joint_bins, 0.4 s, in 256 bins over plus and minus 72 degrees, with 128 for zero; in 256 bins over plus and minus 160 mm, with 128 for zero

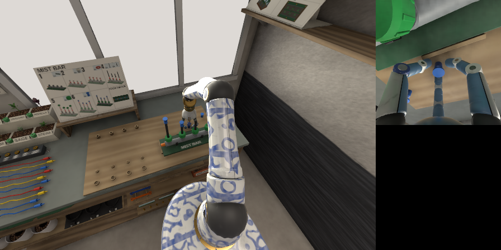R joints 21 54 17 80 -18 49 -39, 606 -94 789, 0 1 -100, 77 64 1, 33, tips 0 -24 146, 21 12 146, -21 13 146. Torso joints 492. Base. Camera 14 125 1514, 62 -22 -75, -34 -94 0

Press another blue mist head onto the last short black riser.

128 129 128 128 128 127 128 34 128 132 128 125 126 128 130 126 128 128 128 128 128
